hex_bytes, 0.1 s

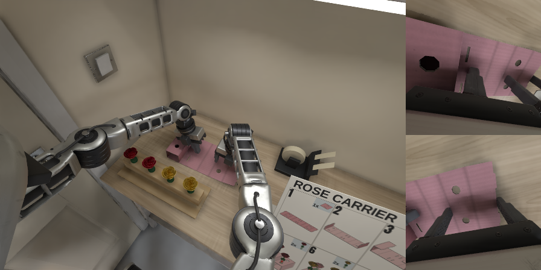R 117 631 380, -1 100 9, 89 4 -45, 95. L -9 639 454, 29 95 -11, 85 -31 -43, 0. Camera 655, 2 77 64, 100 -2 0

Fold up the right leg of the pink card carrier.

8057E678F8027F4803246800801800800800800FF2
